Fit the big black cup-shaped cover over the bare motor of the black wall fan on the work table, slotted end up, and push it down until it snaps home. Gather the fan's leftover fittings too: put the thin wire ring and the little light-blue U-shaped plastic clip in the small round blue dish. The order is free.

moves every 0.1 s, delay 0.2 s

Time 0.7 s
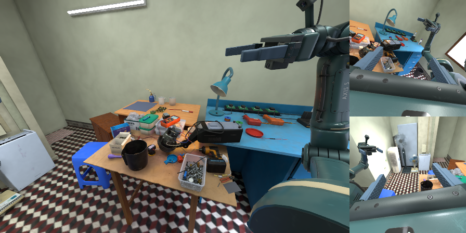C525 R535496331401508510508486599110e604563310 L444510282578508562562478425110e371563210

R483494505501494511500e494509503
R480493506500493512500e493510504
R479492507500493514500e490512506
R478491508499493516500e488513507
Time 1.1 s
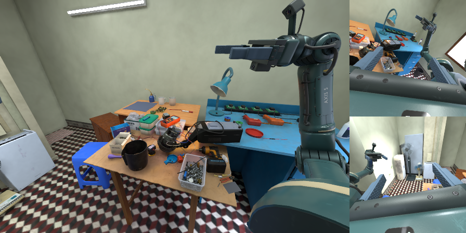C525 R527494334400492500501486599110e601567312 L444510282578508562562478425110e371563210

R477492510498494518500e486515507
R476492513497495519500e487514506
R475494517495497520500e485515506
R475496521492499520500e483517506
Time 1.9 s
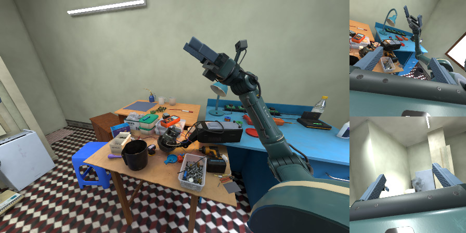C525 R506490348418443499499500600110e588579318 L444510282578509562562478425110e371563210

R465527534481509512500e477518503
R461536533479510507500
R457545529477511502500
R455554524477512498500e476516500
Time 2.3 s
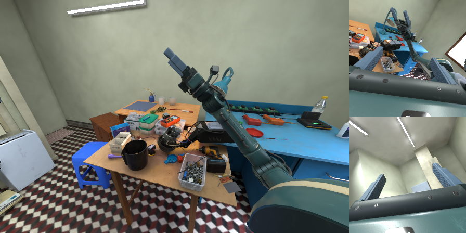C525 R491501362431433525508528596110e578587319 L444510282578509562562478425110e371563210

R454562518477512494500e475516499
R454569512478512489500e476514498
R461570507480513484500e479512498
R471570505482514481500e482510497
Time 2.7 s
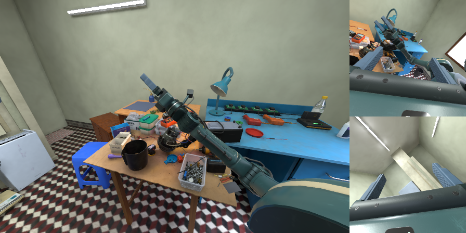C525 R468530371434456560530558576110e567594318 L444510282578508562562478425110e371563210

R483568505484515479500e485509496
R494564505486516478500e488508496
R502560503488516477500e489507496
R508556501490515477500e491507496
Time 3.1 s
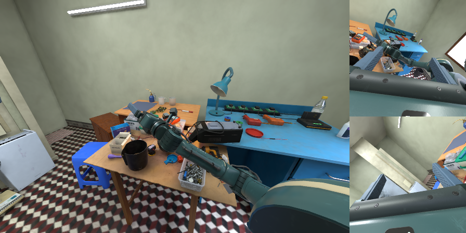C525 R462556373440487579559559555110e560599317 L444510282578508562562478425110e371563210

R512552498490514477500e491506496
R513548495490512477500e491506496
R514543492491510478500e492505496
R515539490491509480500e493505496
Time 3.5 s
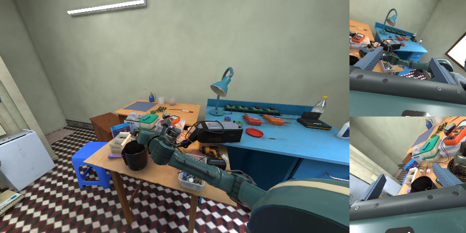C525 R466581371460521589588537530110e556602315 L444510282578508562562478425110e371563210

R515534488492508482500e493505496
R514529488493507483500e493504497
R513524488493505485500e494503497
R511520489494504487500
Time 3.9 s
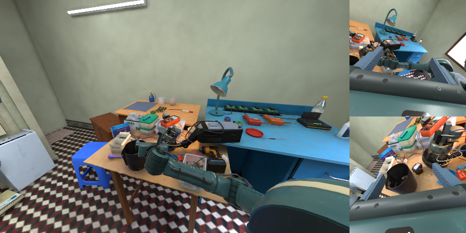C525 R472593367477537590597517518110e554604313 L444510282578508562562478425110e371563210

R509516491495503490500
R508512493496503492500
R505508494497502494500
R503504497
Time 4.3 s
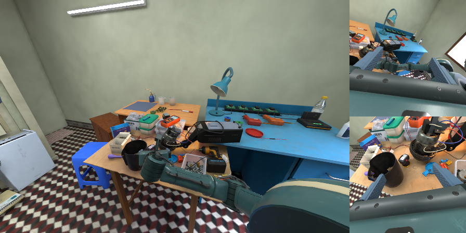C525 R476601363488547587599503512110e552605312 L444510282578508562562478425110e371563210

R501502499499500499500
hold
hold
R500499500
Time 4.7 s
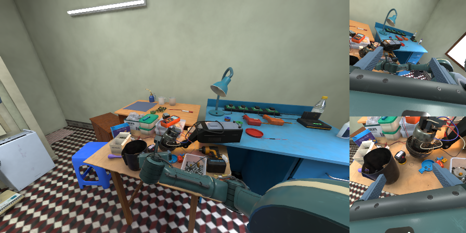C525 R477602362490549586599500512110e552605312 L444510282578508562562478425110e371563210

R500500501500500500460
R500504504500500500460
R499511508499500500460
R498522515497500500460
R497532523496500499460
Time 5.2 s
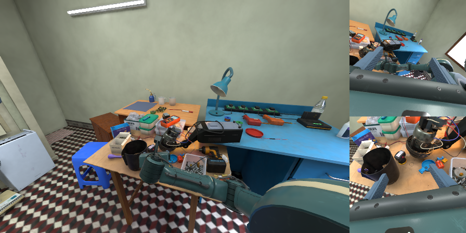C525 R476604363490550586599500512089e552605312 L444510282578508562562478425110e371563210

R497539528495500499460
R497541529495499499500
R497540528495499500500
R497537527495499500500
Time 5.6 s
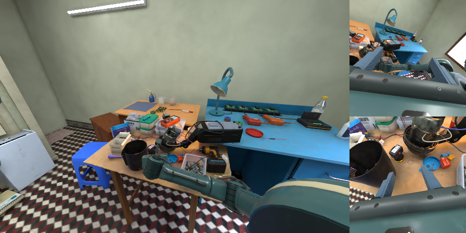C525 R475622376490556582599499512048e552605312 L444510282578508562562478425110e371563210

R497528520496500500500
R498517513498500500500
R499508506
hold
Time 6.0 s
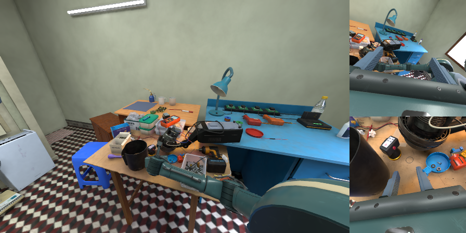C525 R474632384490560579599500512040e550605312 L444510282578508562562478425110e371563210

hold
R500502503
R500505509501499500500
R499510516502499500500
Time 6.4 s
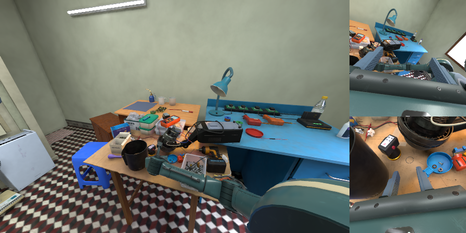C525 R474633385490560579599500512040e550605312 L444510282578508562562478425110e371563210

R498514522503499500500
R498516525503498501500
R498515525
R499514522
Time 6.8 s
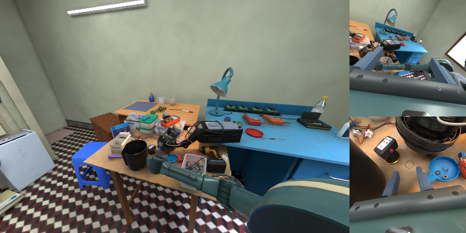C525 R474639394488557581599500514040e547604313 L444510282578508562562478425110e371563210

R499511517501500500500
R499508512
R499506508
R499503505
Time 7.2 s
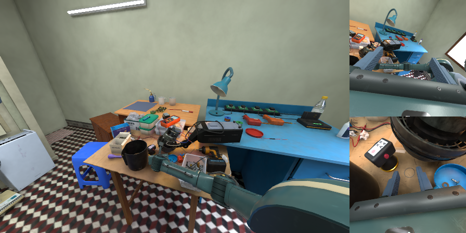C525 R473644401488556582599500514040e543602315 L444510282578508562562478425110e371563210

R500504504
hold
R501504503
hold
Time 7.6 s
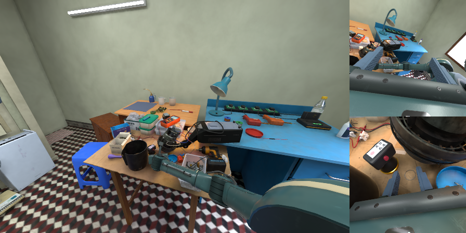C525 R473644402487556582599501515040e542602315 L444510282578508562562478425110e371563210

hold
R502503502
R503502501499500499497
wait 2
R503501501500501500497
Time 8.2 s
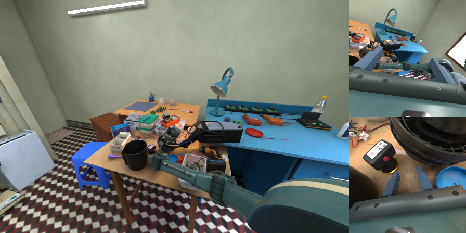C525 R473644402487556582599500516037e542602315 L444510282578508562562478425110e371563210

hold
R502501500500501499497
hold
R500502500500500500497
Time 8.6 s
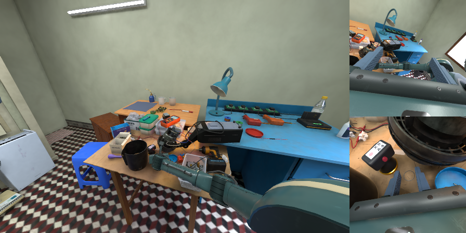C525 R474644402488556582599500515031e542602315 L444510282578508562562478425110e371563210

hold
R500502500500500500497
hold
hold
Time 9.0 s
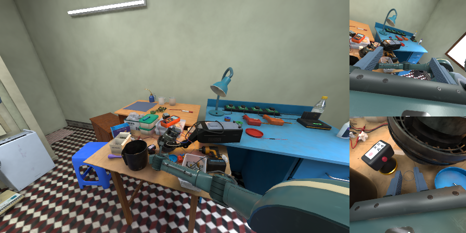C525 R474644402487556582599501515026e542602315 L444510282578508562562478425110e371563210

R500501500
R501500497
R501497494
R501493489
R501489485
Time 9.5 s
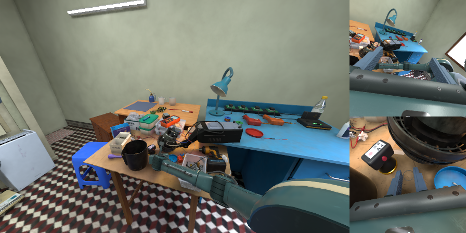C525 R474643401488556582599500515026e543602315 L444510282578508562562478425110e371563210

R501488482e510506495
R501488482e509506495
R501491487
R501495493
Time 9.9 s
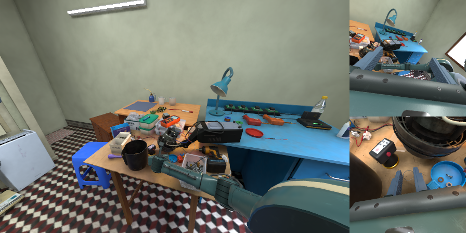C525 R474638393488556582599500515026e548604313 L444510282578508562562478425110e371563210

R500498497
R500499499
hold
hold
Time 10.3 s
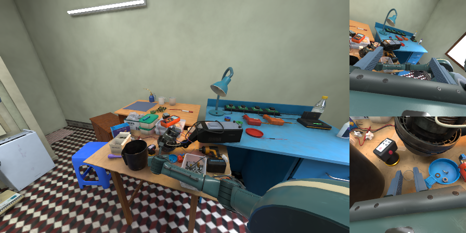C525 R475637392488556582599500515026e549605313 L444510282578508562562478425110e371563210

R506499499499502500500
R514496499499505500500
R527493498499510500500
R536492497499513500500
R537494499499512499500
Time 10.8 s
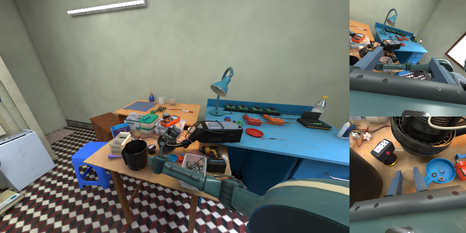C525 R479635391492557582600500510026e552605312 L444510282578508562562478425110e371563210

R531498502500510499500
R520505504500507500500
R510509507500504500500
R505512509
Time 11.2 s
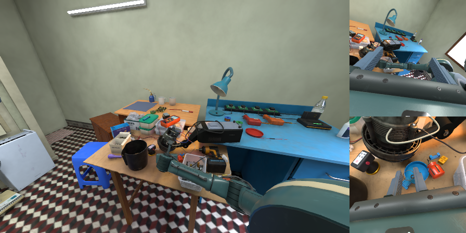C525 R493634391506558581600500493026e557605311 L444510282578508562562478425110e371563210

R501513509
R501510506
R500506504
R500503502
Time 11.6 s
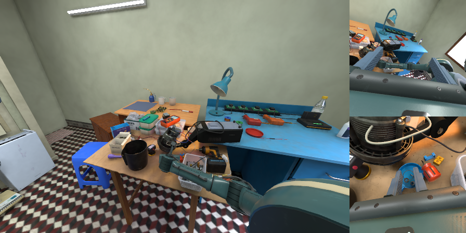C525 R495639395508558581600500491026e556605311 L444510282578508562562478425110e371563210

hold
hold
R500500500500500500507
hold
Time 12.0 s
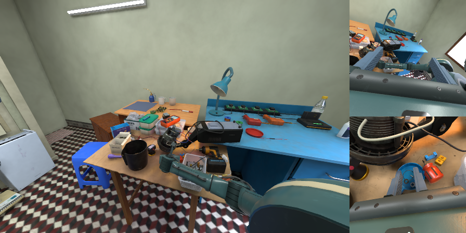C525 R495640395507558581600500491026e556605311 L444510282578508562562478425110e371563210

hold
hold
R500499499
R500496497
R500491494
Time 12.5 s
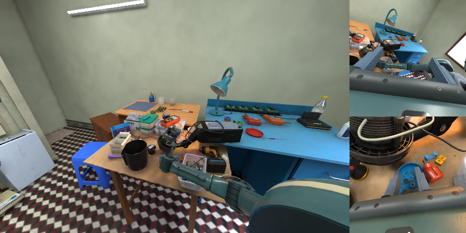C525 R495640395507558581600500491033e556605311 L444510282578508562562478425110e371563210

R500484491499500501500
R503481490498499501497
R509485496495498501500
R516493504491497502500
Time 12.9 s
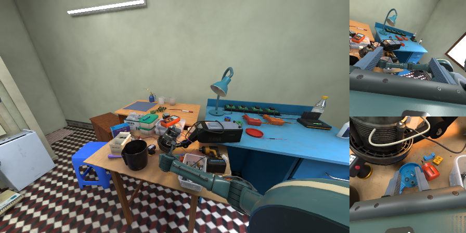C525 R496633392506560580600501492030e558605312 L444510282578508562562478425110e371563210

R520498511489496503497
R521501513489496503500
R520504514489497503497
R519506513489499502500
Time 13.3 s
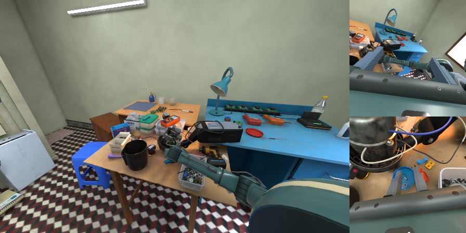C525 R503632395500570571600504497027e566600314 L444510282578508562562478425110e371563210

R517508513489500500497
R515510512490501499500
R513510512491502499497
R512510510492502499500
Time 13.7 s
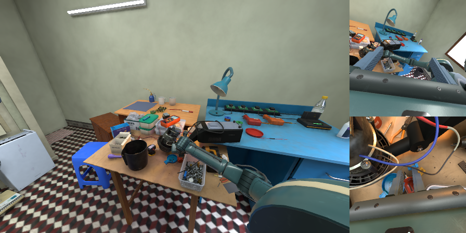C525 R511636401499580560600505496021e567596317 L444510282578508562562478425110e371563210

R509507508494501499497
R506504505496501499500
hold
hold
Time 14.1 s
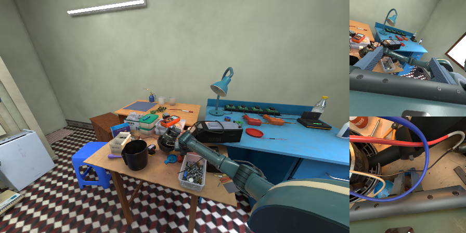C525 R515639404501586552600503494015e564594319 L444510282578508562562478425110e371563210

R500500500
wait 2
R500501501499499500500
R500503501497497500500
R500504502495495501500
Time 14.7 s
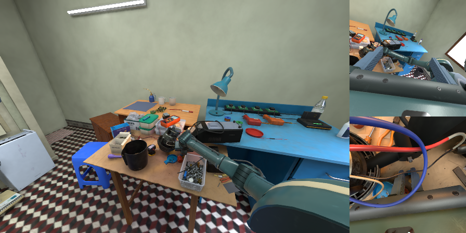C525 R515639405501586551600503494015e564594319 L444510282578508562562478425110e371563210

R500506503494493502500
R500507503493492502500
R500507503493491502500
R500504503495493502500
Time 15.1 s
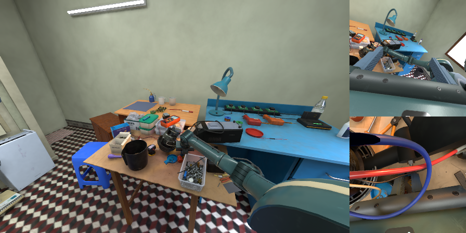C525 R515642406493590542600505505015e563593321 L444510282578508562562478425110e371563210

R501503501496496501500
hold
R501501501
hold
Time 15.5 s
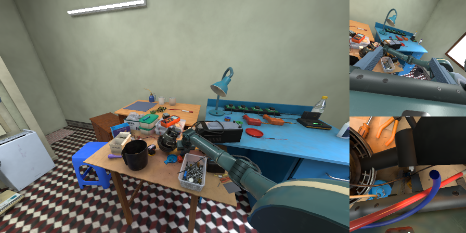C525 R515643406490592538599507510015e562591322 L444510282578508562562478425110e371563210

R500500501500500500497
hold
R500500500500500500497
hold
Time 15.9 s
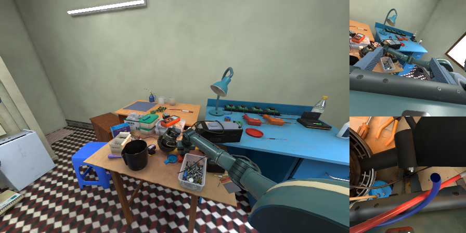C525 R515643406490592538599507510008e561591322 L444510282578508562562478425110e371563210

R500500500500500500497
hold
hold
hold
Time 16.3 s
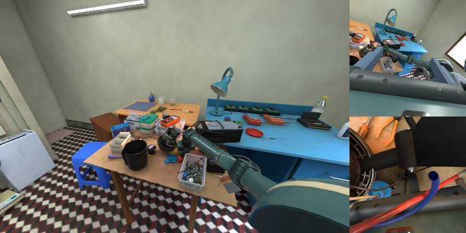C525 R515643406490592538599507510006e561591322 L444510282578508562562478425110e371563210

R500500500501501500500
R500498499503503499508
R500495498505506498500
R499492496508510498500
R497489494511510498500
R493487491513507499500
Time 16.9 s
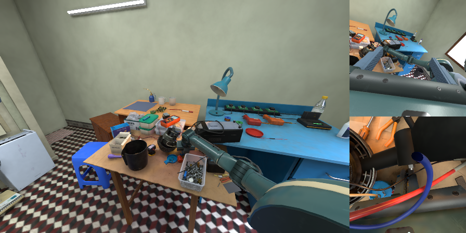C525 R515641406494590543600505504006e563593321 L444510282578508562562478425110e371563210

R489487488513503501500e508511489
R485487486512500501500
R485488486511498501500
R488490489508498501500
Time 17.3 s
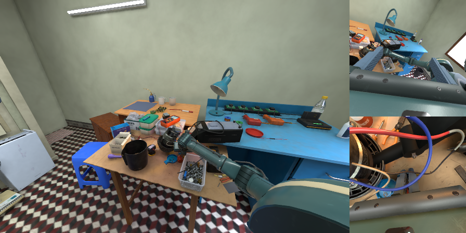C525 R510635401499579561600505496007e567597316 L444510282578508562562478425110e371563210

R493493493505499501500
R496497497
hold
hold
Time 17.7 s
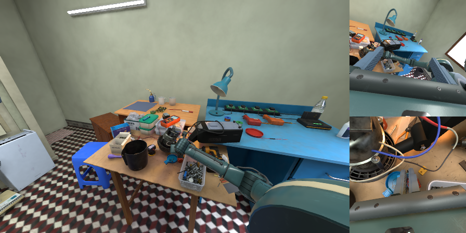C525 R507632397497574567600506499007e568598314 L444510282578508562562478425110e371563210

hold
R493499497500500499500
R486498493500501498500
R479499490500503496500
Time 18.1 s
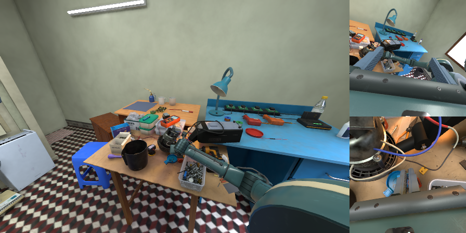C525 R506632397497574567600505499007e567599315 L444510282578509562562478425110e371563210

R477502491500504496500
R483507497
R494513503500501499500
R500515507
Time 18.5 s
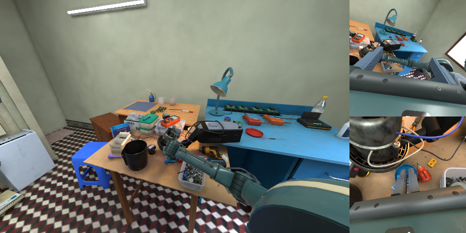C525 R497633394503574567600500495007e559600316 L444510282578508562562478425110e371563210

R500515507
R500511505
R500507503
hold
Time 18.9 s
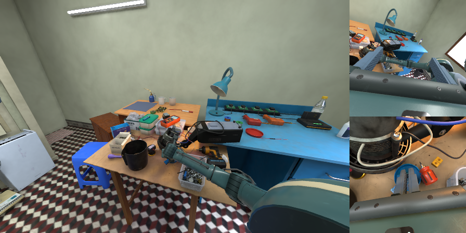C525 R497639396504574567600500494007e557601315 L444510282578508562562478425110e371563210

hold
hold
R500500500500500500510 L501506505499500501460
R500499500500500500508 L501514512498499503460
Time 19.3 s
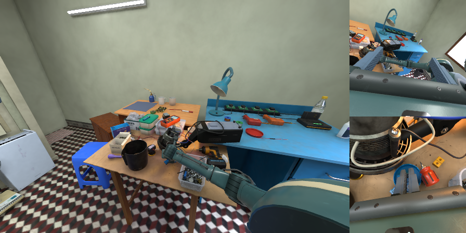C525 R497640397504574567600500494007e556601315 L444510282578508562562478425110e371563210

R500496498 L502525523497498505460
R500489495 L503535531495498507460
R501480491 L503541536494497509460
R501471488 L503543538494497510460
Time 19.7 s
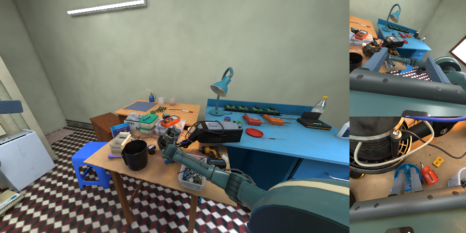C525 R497636395504574567600500494015e557601316 L445522292575519563566479427077e372565214

R503462485 L503544538494497510462
R507457484 L502544538494497509500
R509454483e509492505 L502544538494496509500
R509453482e507491505 L503544538493496510500
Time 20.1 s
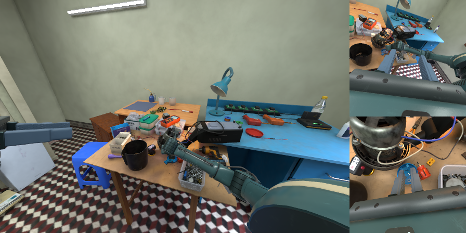C525 R499622390503574567600501494015e562598317 L446538307570532564571482431045e374567223

R509454483e505490507 L503543538493497510500
R509457485 L502543538494497509500
R506469489 L502544537494497509500
R504480493 L502543537494496510500
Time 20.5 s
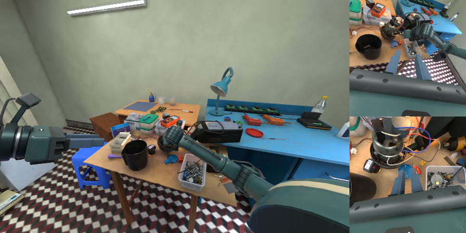C525 R503601382503574567600501495015e564594320 L447559325561549563576487437034e378569234

R502491497 L502543538494496510500
L502543538494497509500
L502543537494497509500
L501542537494497509500
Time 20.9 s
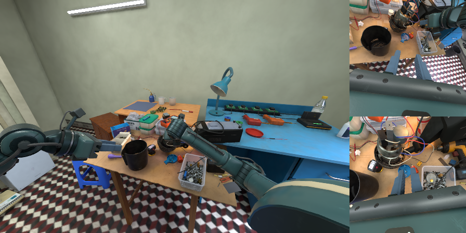C525 R503597380503574567600500494015e564592321 L448578342550562560580492441034e385570246

L502542537494497510500
L502542537494496510500
L502540535495496509500
L501537532495497508500
